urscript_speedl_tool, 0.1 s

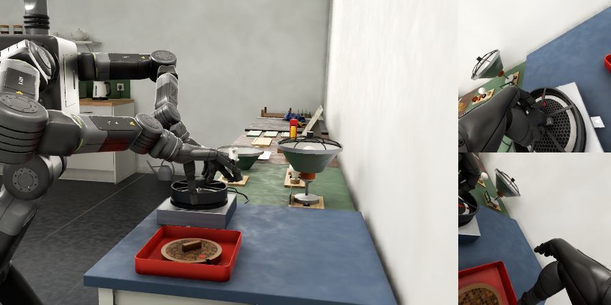R -31 284 1028, 42 91 2, 80 -38 47, 96, tips 15 -12 123, 21 101 126, 4 106 126, -12 107 122, -28 104 102. L -86 341 1323, -1 100 0, -98 -1 -21, 36, tips 14 -21 125, 21 -72 126, 3 -73 125, -13 -64 121, -27 -66 109. Base. Camera 461, 0 19 98, 100 -2 0

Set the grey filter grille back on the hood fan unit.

speedl(in_tool([0.000, 0.000, 0.000, 0.00, 0.00, 0.00]), a=5) # right
rq_move(0) # right
set_thumb([0.000, 0.000, 0.000]) # right
set_index([0.000, 0.000, 0.000]) # right
set_middle([0.000, 0.000, 0.000]) # right
set_ring([0.000, 0.000, 0.000]) # right
set_little([0.000, 0.000, 0.000]) # right
speedl(in_tool([0.001, -0.003, -0.002, 0.07, -0.03, -0.67]), a=5) # left
rq_move(154) # left
set_thumb([0.005, 0.020, 0.001]) # left
set_index([0.000, 0.000, 0.000]) # left
set_middle([-0.001, -0.011, 0.001]) # left
set_ring([0.000, -0.009, 0.000]) # left
set_little([0.000, -0.012, 0.000]) # left
set_base([0.000, 0.000, 0.00])
